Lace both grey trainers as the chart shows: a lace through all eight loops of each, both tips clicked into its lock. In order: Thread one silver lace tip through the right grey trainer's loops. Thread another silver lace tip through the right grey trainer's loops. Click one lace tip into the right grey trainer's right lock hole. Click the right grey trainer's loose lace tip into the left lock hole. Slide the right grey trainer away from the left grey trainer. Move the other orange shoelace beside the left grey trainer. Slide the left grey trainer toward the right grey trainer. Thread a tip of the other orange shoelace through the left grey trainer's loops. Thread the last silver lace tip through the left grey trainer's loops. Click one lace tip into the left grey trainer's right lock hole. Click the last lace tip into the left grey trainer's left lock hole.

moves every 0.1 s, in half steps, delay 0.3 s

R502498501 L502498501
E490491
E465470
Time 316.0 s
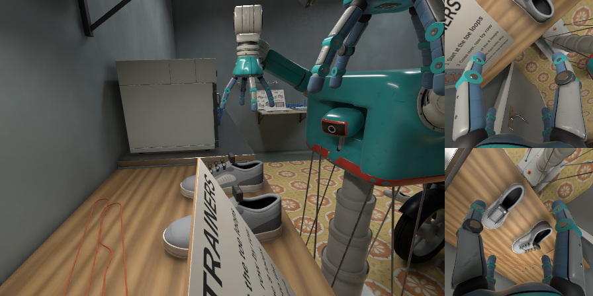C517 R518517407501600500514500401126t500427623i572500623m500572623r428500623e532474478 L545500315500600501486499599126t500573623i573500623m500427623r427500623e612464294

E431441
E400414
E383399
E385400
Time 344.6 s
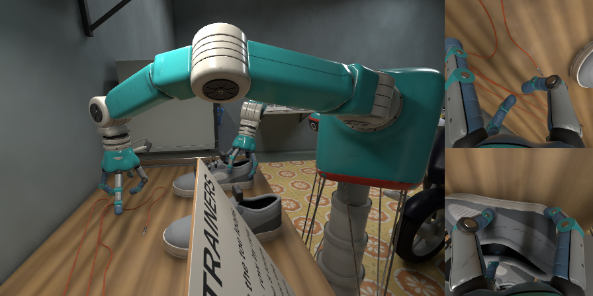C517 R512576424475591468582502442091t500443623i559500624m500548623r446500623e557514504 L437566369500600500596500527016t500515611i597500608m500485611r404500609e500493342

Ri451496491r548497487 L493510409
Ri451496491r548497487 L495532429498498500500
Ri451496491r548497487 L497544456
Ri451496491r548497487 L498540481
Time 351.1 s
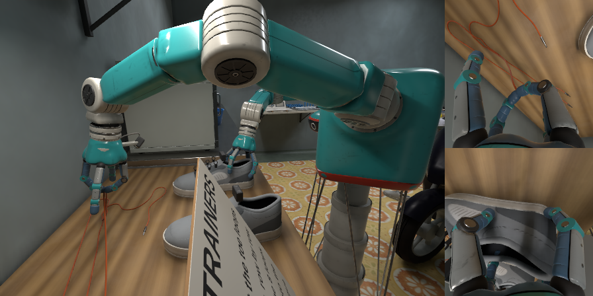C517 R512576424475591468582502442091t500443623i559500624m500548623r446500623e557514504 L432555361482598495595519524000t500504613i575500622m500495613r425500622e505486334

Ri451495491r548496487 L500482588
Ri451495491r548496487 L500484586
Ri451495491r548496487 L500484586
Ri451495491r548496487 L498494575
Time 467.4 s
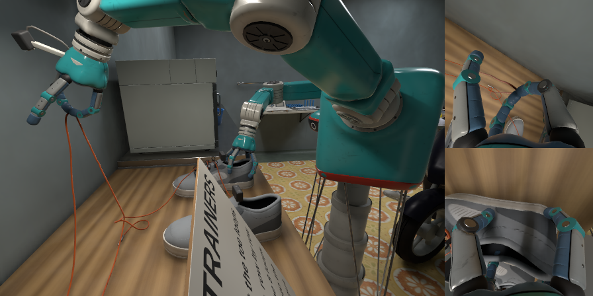C517 R512576424475591468582502442092t500443623i559500623m500548623r446500623e557514504 L425512357446584507417445510000t500504612i576500622m500495612r425500622e517477321

Ri453487492m496466492r548487486
Ri453487492m496466492r548487486
Ri453487492m496466492r548487486
Ri453487492m496466492r548487486
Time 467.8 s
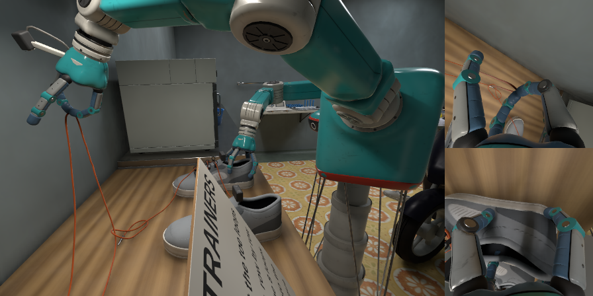C517 R512576424475591468582502442092t500443623i559500623m500548623r446500623e557514504 L425512357446584507417445510000t500504612i576500622m500495612r425500622e517477321

Ri453487492m496466492r548487486
Ri453487492m496466492r548487486
Ri453487492m496466492r548487486
Ri453487492m496466492r548487486
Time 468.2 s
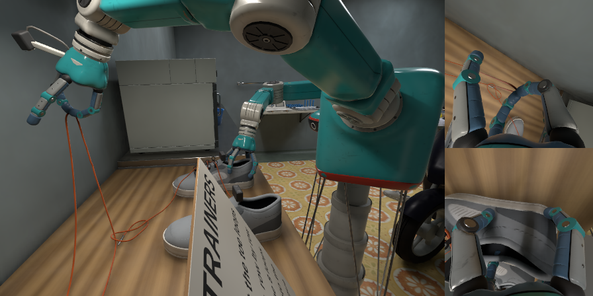C517 R512576424475591468582502442092t500443623i559500623m500548623r446500623e557514504 L425512357446584507417445510000t500504612i576500622m500495612r425500622e517477321

Ri453487492m496466492r548487486
Ri453487492m496466492r548487486
Ri453487492m496466492r548487486
Ri453487492m496466492r548487486
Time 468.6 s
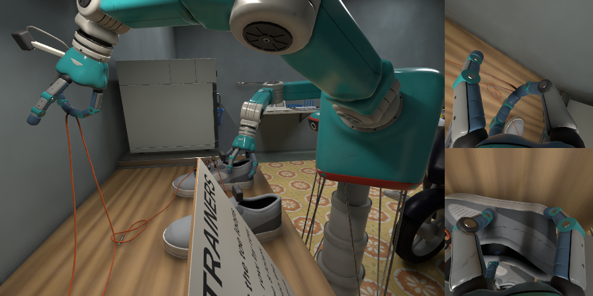C517 R512576424475591468582502442092t500443623i559500623m500548623r446500623e557514504 L425512357446584507417445510000t500504612i576500622m500495612r425500622e517477321

Ri453487492m496466492r548487486
Ri453487492m496466492r548487486
Ri453487492m496466492r548487486
Ri453487492m496466492r548487486
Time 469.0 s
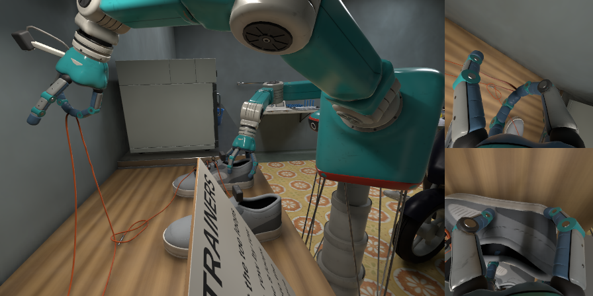C517 R512576424475591468582502442092t500443623i559500623m500548623r446500623e557514504 L425512357446584507417445510000t500504612i576500622m500495612r425500622e517477321

Ri453487492m496466492r548487486
Ri453487492m496466492r548487486
Ri453487492m496466492r548487486
Ri453487492m496466492r548487486
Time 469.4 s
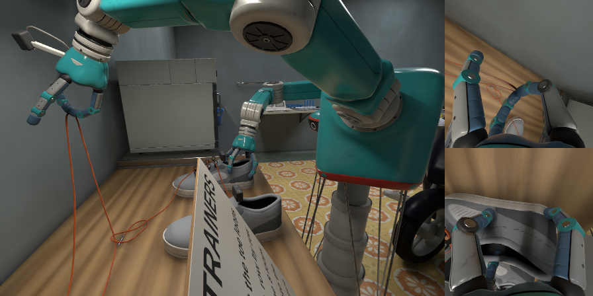C517 R512576424475591468582502442092t500443623i559500623m500548623r446500623e557514504 L425512357446584507417445510000t500504612i576500622m500495612r425500622e517477321

Ri453487492m496466492r548487486
Ri453487492m496466492r548487486
Ri453487492m496466492r548487486
Ri453487492m496466492r548487486
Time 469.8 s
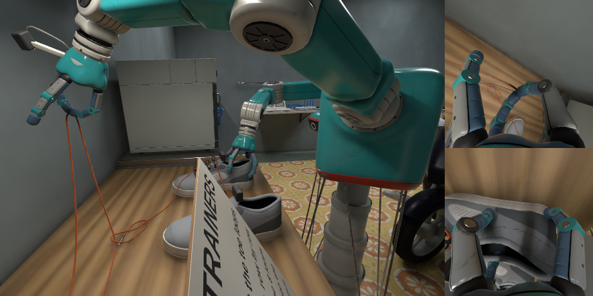C517 R512576424475591468582502442092t500443623i559500623m500548623r446500623e557514504 L425512357446584507417445510000t500504612i576500622m500495612r425500622e517477321

Ri453487492m496466492r548487486
Ri453487492m496466492r548487486
Ri453487492m496466492r548487486
Ri453487492m496466492r548487486
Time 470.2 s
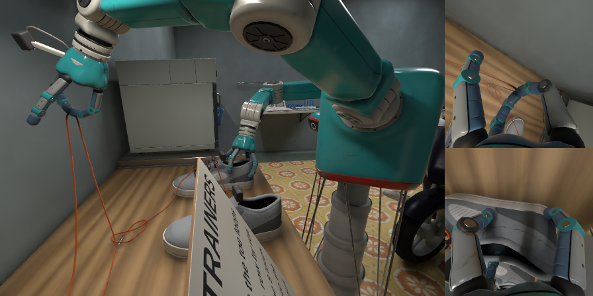C517 R512576424475591468582502442092t500443623i559500623m500548623r446500623e557514504 L425512357446584507417445510000t500504612i576500622m500495612r425500622e517477321

Ri453487492m496466492r548487486 L502496500
Ri453487492m496466492r548487486 L502490502499500504500
Ri453487492m496466492r548487486 L503482505500498508500
Ri453487492m496466492r548487486 L504468509501498515500
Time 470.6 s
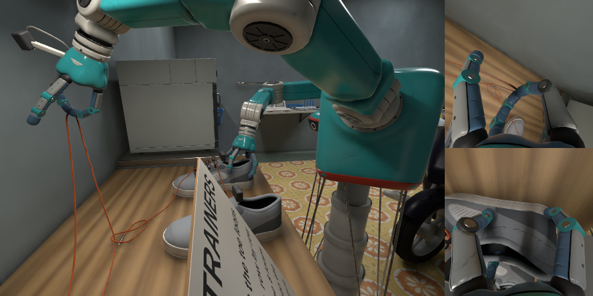C517 R512576424475591468582502442092t500443623i559500623m500548623r446500623e557514504 L425512357446584507417445510000t500504612i576500622m500495612r425500622e517477321

Ri453487492m496466492r548487486 L505454513502496521500
Ri453487492m496466492r548487486 L507446516503494525500
Ri453487492m496466492r548487486 L506442518502494527500
Ri453487492m496466491r548487486 L506442518502496529500
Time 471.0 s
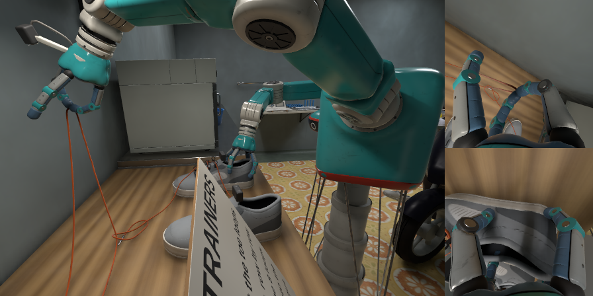C517 R512576424475591468582502442092t500443623i559500623m500548623r446500623e557514504 L425508358441580506420441510000t500504612i576500622m500495612r425500622e519476320

Ri453487492m496466492r548487486 L504442517502494529500
Ri453487492m496466492r548487486 L505446515502494527500
Ri453487492m496466492r548487486 L504446517502494527500
Ri453487492m496466492r548487486 L504444517502494527500e508490500
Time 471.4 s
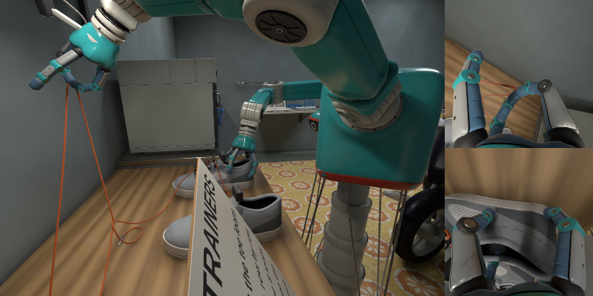C517 R512576424475591468582502442092t500443623i559500623m500548623r446500623e557514504 L426496362426567505433426506000t500504612i576500622m500495612r425500622e522475317

Ri453487492m496466492r548487486 L504444517500496527500e508488502
Ri453487492m496466492r548487486 L505446515500496527500
Ri453487492m496466491r548487486 L503450513500498527500
Ri453487492m496466491r548487486 L502454509500498527500
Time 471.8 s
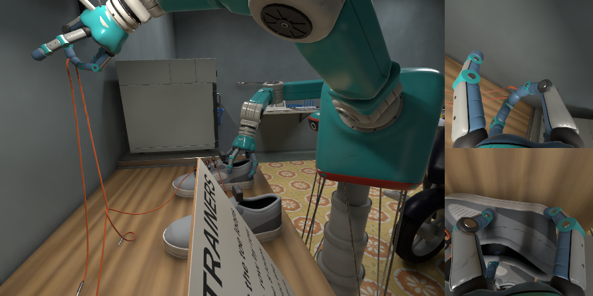C517 R512576424475591468582502442092t500443623i559500623m500548623r446500623e557514504 L426483366413549502451413501000t500504613i576500622m500495612r425500622e524473317

Ri453487492m496466492r548487486 L503456507501500525500t500481480
Ri453487492m496466492r548487486 L503456507501500525500
Ri453487492m496466492r548487486 L501454506499500524500
Ri453487492m496466492r548487486 L500454508498498526500
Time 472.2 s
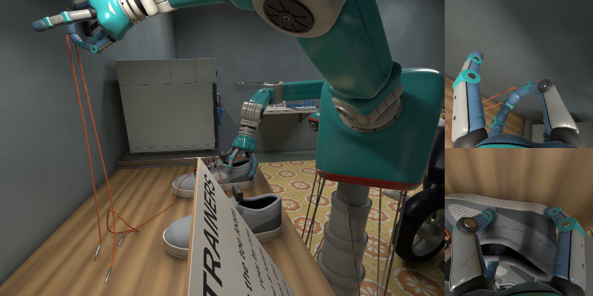C517 R512576424475591468582502442092t500443623i559500623m500548623r446500623e557514504 L426474368406533500467406500000t500504613i576500622m500495612r425500622e524473317

Ri453487492m496466492r548487486 L500456508501500525500
Ri453487492m496466492r548487486 L500456508501500525500
Ri453487492m496466491r548487486 L501456506499500524500
Ri453487492m496466492r548487486 L502458509499500524500
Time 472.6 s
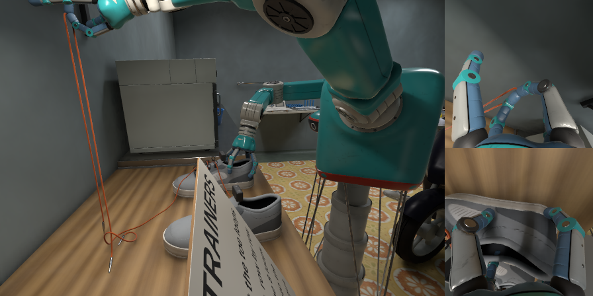C517 R512576424475591468582502442092t500443623i559500623m500548623r446500623e557514504 L426464370401515500485401500000t500504613i576500622m500495612r425500622e524473317

Ri453487492m496466492r548487486 L503460507499500522500e499494506
Ri453487492m496466491r548487486 L501468504500498518500
Ri453487492m496466492r548487486 L502476502501498513500
Rt500536494i453487492m496466491r548487486 L500488500501500506500t500484483m500524473
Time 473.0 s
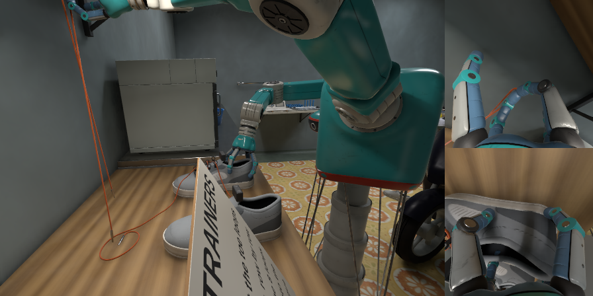C517 R512576424475591468582502442092t500443623i559500623m500548623r446500623e557514504 L426454372400495499505400500000t500504613i576500622m500495612r425500622e523472318

Rt500536495i453487492m496466492r548487486
Ri453487492m496466492r548487486
Ri453487492m496466492r548487486 L502498498t500492493i502500499m500514489r498500499
Ri453487492m496466492r548487486 Li505500498r495500498
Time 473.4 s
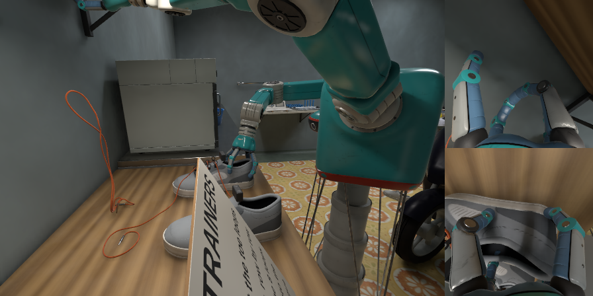C517 R512576424475591468582502442092t500443623i559500623m500548623r446500623e557514504 L426450373401488499512401500000t500502611i576500622m500497611r425500622e523472318

Ri453487492m496466491r548487486 Lt500491492i506500497r493500497
Ri453487492m496466491r548487486 Lt500492492i499500500m500512489r500500501
Ri453487492m496466492r548487486 Lt500494494i494500503m500509492r506500503
Ri453487492m496466492r548487486 Lt500496495i494500503m500506494r506500503
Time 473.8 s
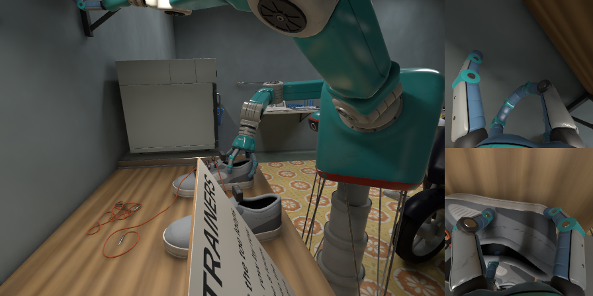C517 R512576424475591468582502442092t500443623i559500623m500548623r446500623e557514504 L426450372401488499512401500000t500504612i577500621m500496612r423500621e523472318

Ri453487492m496466491r548487486 Lt500497497i494500503m500504496r506500503
Ri453487492m496466491r548487486 Lt500499498i498500501m500502498r501500500
Ri453487492m496466492r548487486 L502502498500500498500t500499498i502500499m500501498r498500499
Ri453487492m496466492r548487486 L505514497500500490500t500503499i509500496m500498499r492500496
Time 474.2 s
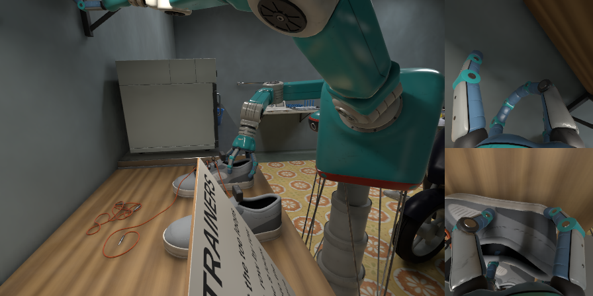C517 R512576424475591468582502442092t500443623i559500623m500548623r446500623e557514504 L426450372401488499512401500000t500504611i575500622m500496611r425500622e523472318

Ri453487492m496466491r548487486 L508532493500500480500t500509500i515500492m500491500r487500493
Ri453487492m496466492r548487486 L513560488500498463500t500512501i516500490m500488501r482500488
Ri453487492m496466491r548487486 L516584485501498449500i514500490
Ri453487492m496466492r548487486 L517598485502498443500t500504500i510500492m500495501r490500492
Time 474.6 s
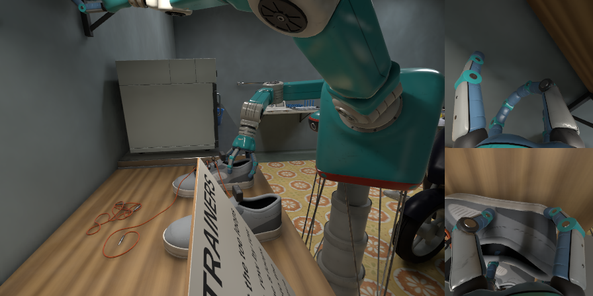C517 R512576424475591468582502442092t500443623i559500623m500548623r446500623e557514504 L426453372400493499507400500000t500507611i578500621m500494610r421500621e524472317

Ri453487492m496466491r548487486 L518604483503498439500e502496500
Ri453487492m496466491r548487486 L518606483501498439500t500499500
Ri453487492m496466492r548487486 L517602485502498441500m500501500
Rt500536494i453487492m496466491r548487486 L518608483502496441500t500499500
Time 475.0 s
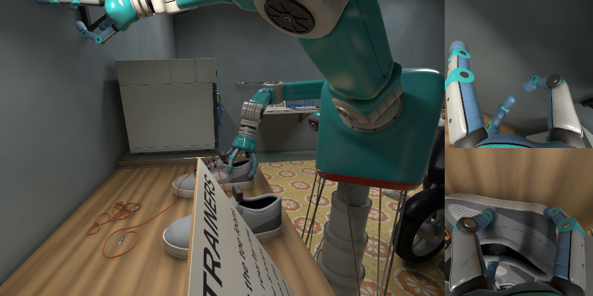C517 R512576424475591468582502442092t500443623i559500623m500548623r446500623e557514504 L429469370403524498476403499020t500517611i593500611m500484611r407500611e524473316

Ri453487492m496466491r548487486 L516608483504496444500t500499500
Rt500536495i453487492m496466492r548487486 L516606483504496446500
Ri453487492m496466491r548487486 L516606483504496446500t500499500m500501500e479506520
Ri453487492m496466491r548487486 L516606483504496446500
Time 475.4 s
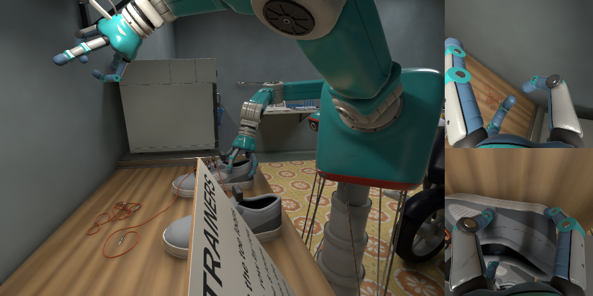C517 R512576424475591468582502442092t500443623i559500623m500548623r446500623e557514504 L433497366426567497433426497019t500516611i596500608m500484611r404500609e522474317

Ri453487492m496466492r548487486 L517606485504498446500
Rt500537494i453487492m496466491r548487486 L521608488502500443500
Rt500536494i453487492m496466491r548487486 L524604493502504443500
Rt500536495i453487492m496466492r548487486 L525604499502508453500
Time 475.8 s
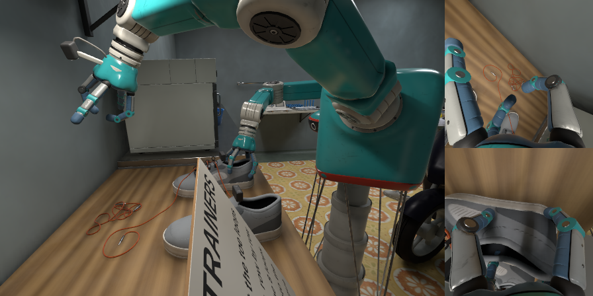C517 R512576424475591468582502442092t500443623i559500623m500548623r446500623e557514504 L437521363458591498409458494017t500515611i596500608m500485611r404500609e517477322

Ri453487492m496466491r548487486 L522606503501508465500
Ri453487492m496466492r548487486 L514606503500506482500
Ri453487492m496466491r548487486 L506606501e481536510
Ri453487492m496466491r548487486 L502606498e481534512
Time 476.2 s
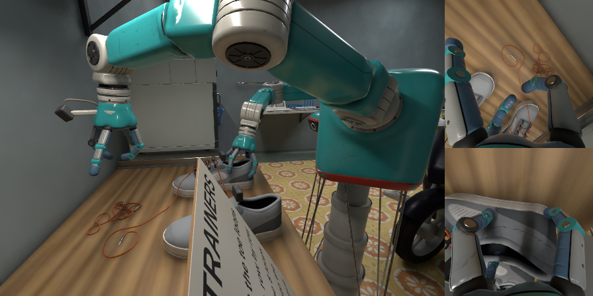C517 R512576424475591468582502442092t500443623i559500623m500548623r446500623e557514504 L442541362491600500400491496016t500515611i596500608m500485611r404500609e510482328

Ri453487492m496466491r548487486 L502598498500500500500
Ri453487492m496466491r548487486 L502574498
Ri453487492m496466491r548487486 L502544500
Ri453487492m496466492r548487486 L500516500
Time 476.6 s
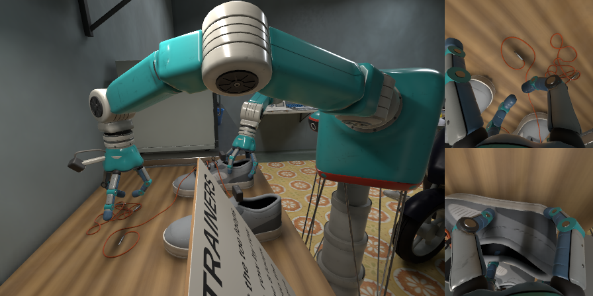C517 R512576424475591468582502442092t500443623i559500623m500548623r446500623e557514504 L444568362500600499400500499016t500515611i596500608m500485611r404500609e504493332

Ri453487492m496466492r548487486 L500502500
Ri453487492m496466491r548487486
Ri453487492m496466491r548487486
Ri453487492m496466491r548487486 L500498498
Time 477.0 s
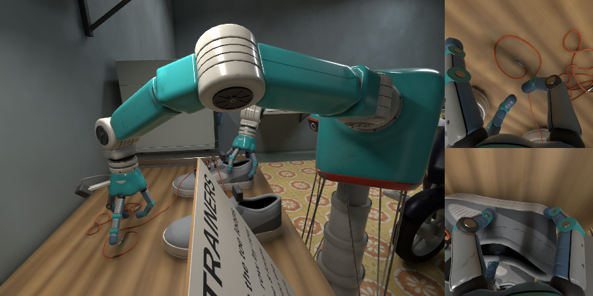C517 R512576424475591468582502442092t500443623i559500623m500548623r446500623e557514504 L444577363500600500400500499016t500515611i596500608m500485611r404500609e503495333

Ri453487492m496466491r548487486 L497504495
Ri453487492m496466491r548487486 L490516492
Ri453487492m496466491r548487486 L481530486
Ri453487492m496466491r548487486 L475538482500502500500
Ri453487492m496466491r548487486 L479540485
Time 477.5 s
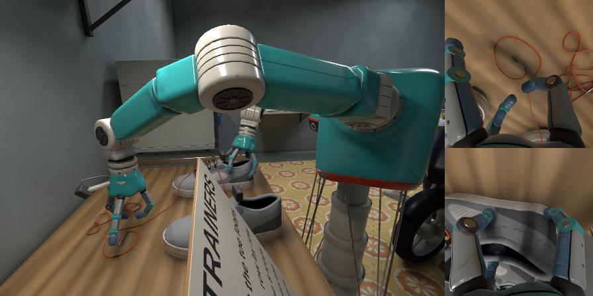C517 R512576424475591468582502442092t500443623i559500623m500548623r446500623e557514504 L443577362500600500400500499016t500515611i596500608m500485611r404500609e503496333

Ri453487492m496466491r548487486 L488536491
Ri453487492m496466492r548487486 L495524495
Ri453487492m496466491r548487486 L498512498
Ri453487492m496466491r548487486 L500504500
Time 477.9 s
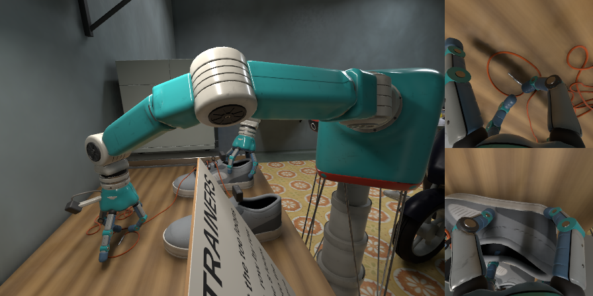C517 R512576424475591468582502442092t500443623i559500623m500548623r446500623e557514504 L438586359500600500400500500016t500515611i596500608m500485611r404500609e500504337

Rt500536494i453487492m496466491r548487486
Ri453487492m496466491r548487486
Ri453487492m496466491r548487486
Ri453487492m496466491r548487486 Lt500496501m500504501
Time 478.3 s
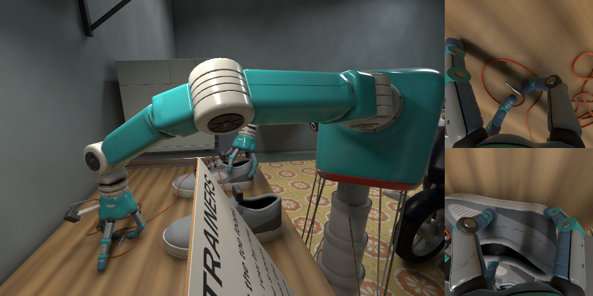C517 R512576424475591468582502442092t500443623i559500623m500548623r446500623e557514504 L438589359500600500400500500016t500514611i596500608m500486611r404500609e500505338

Ri453487492m496466491r548487486
Ri453487492m496466491r548487486 Lt500496500m500504500
Ri453487492m496466491r548487486 Lt500496500m500505500
Ri453487492m496466491r548487486 Lt500496500
Ri453487492m496466491r548487486 Lt500496501m500504501
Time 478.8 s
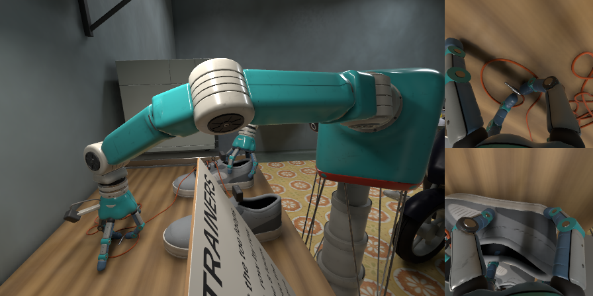C517 R512576424475591468582502442091t500443623i559500623m500548623r446500623e557514504 L438589359500600500400500500009t500511611i596500608m500489611r404500609e500505338

Ri453487492m496466491r548487486 Lt500501500m500500501
Ri453487492m496466491r548487486 Lt500498498i498500502m500505497r501500501
Ri453487492m496466491r548487486 L502500498t500497498m500506496r503500503
Ri453487492m496466491r548487486 L502496498t500496498i497500503
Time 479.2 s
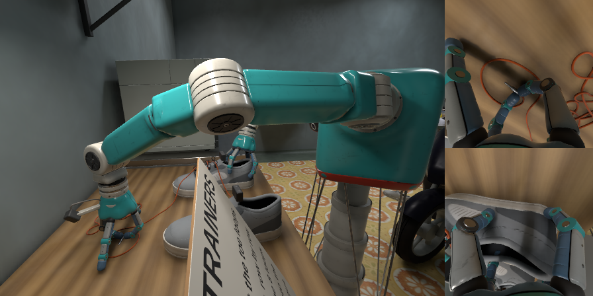C517 R512576424475591468582502442091t500443623i559500623m500548623r446500623e557514504 L438589359500600500400500500001t500507611i596500608m500492611r404500609e500505338

Ri453487492m496466491r548487486 L502490498i497500503r504500503
Ri453487492m496466491r548487486 L502484498i497500503r502500502
Ri453487492m496466491r548487486 L502478498i499500501m500506496r502500501
Ri453487492m496466491r548487486 L502474498t500496497m500507495r502500502
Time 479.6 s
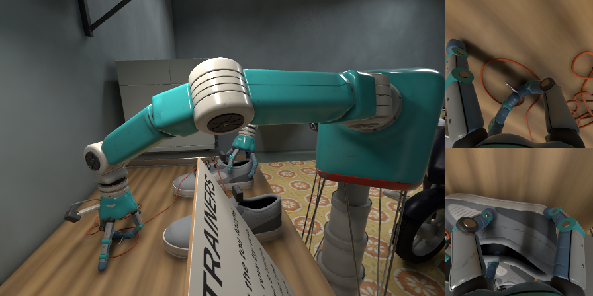C517 R512576424475591468582502442092t500443623i559500623m500548623r446500623e557514504 L438589359500600500400500500000t500507610i594500610m500493611r406500610e500505337

Ri453487492m496466491r548487486 L500468500
Ri453487492m496466491r548487486 L500464500t500495496i499500500m500508494r503500502
Ri453487492m496466491r548487486 L502466500t500494496m500509493r501500500
Ri453487492m496466491r548487486 L502480498
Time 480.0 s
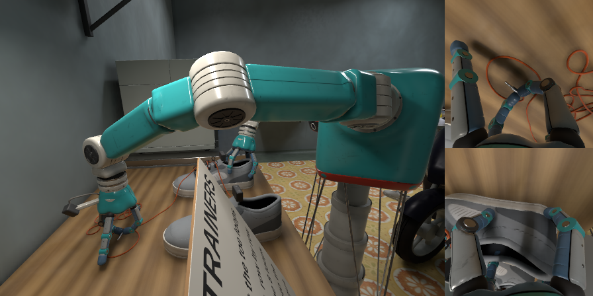C517 R512576424475591468582502442092t500443623i559500623m500548623r446500623e557514504 L438584359500600500400500500000t500507610i592500612m500493611r408500613e501503336

Ri453487492m496466491r548487486 Lt500493495i496500503m500511492r502500501
Ri453487492m496466491r548487486 L500496500
Ri453487492m496466491r548487486 Lt500492494m500513490r503500502
Ri453487492m496466491r548487486 L504494501i497500502m500514489r503500502
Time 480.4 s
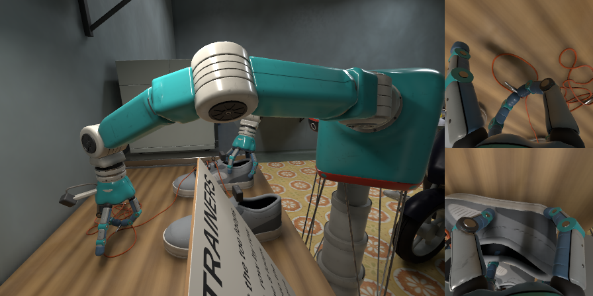C517 R512576424475591468582502442092t500443623i559500623m500548623r446500623e557514504 L438579359500600500400500500000t500506611i590500613m500493611r411500614e501500335

Ri453487492m496466491r548487486 L509484506t500491493i497500502
Ri453487492m496466491r548487486 L515470516500498500500t500490492m500515488r502500502
Rt500536495i453487492m496466491r548487486 L524446530500494500500i498500501m500516487r502500502
Ri453487492m496466491r548487486 L534424542502492500500
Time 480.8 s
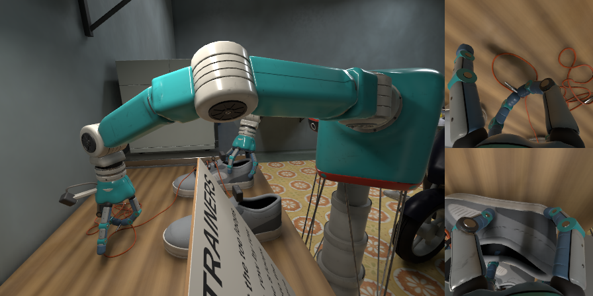C517 R512576424475591468582502442092t500443623i559500623m500548623r446500623e557514504 L438579359500600500400500500000t500506611i587500616m500493611r414500616e501500335

Ri453487492m496466491r548487486 L541412548502492500500t500489491i498500501m500517485r502500501
Ri453487492m496466491r548487486 L542412552500492500500t500488490i498500501m500518484r501500500e517446497
Ri453487492m496466491r548487486 L536426563500492500500
Ri453487492m496466491r548487486 L529444574500492500500t500487489i498500501m500519482r502500501
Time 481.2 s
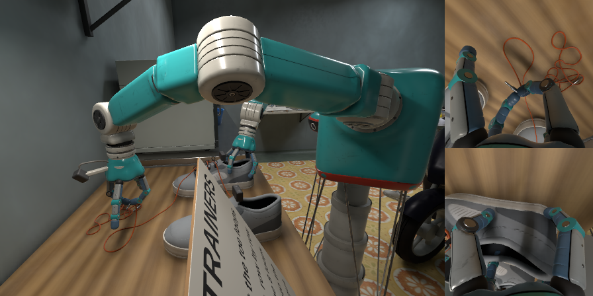C517 R512576424475591468582502442091t500443623i559500623m500548623r446500623e557514504 L445564367500600500400500495000t500506611i584500617m500493611r416500618e505490332

Rt500537494i453487492m495466491r548487486 L518470588500494500500
Rt500536494i453487492m495466491r548487486 L510488598500494500500t500486488i498500501m500521481r503500502
Ri453487492m495466491r548487486 L506500606500492498500t500486487i498500502m500522480
Ri453488492m495466491r548487486 L507502610500492498500
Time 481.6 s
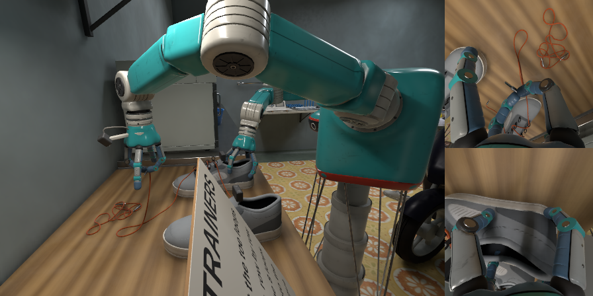C517 R512576424475591468582502442091t500443623i559500623m500548623r446500623e557514504 L451552383499600500401499489000t500506611i582500618m500493611r418500618e505483337

Ri453488492m495466491r548487486 L511506609503494495500t500485485i497500501m500523477r502500501
Rt500536495i453488492m495466491r548487486 L518510606507494487500t500484485i499500500r502500501
Ri453488492m495466491r548487486 L528520600513492476500i499500500m500524475r503500501
Ri453488492m495466491r548487486 L539526586517492467500t500483484i498500501
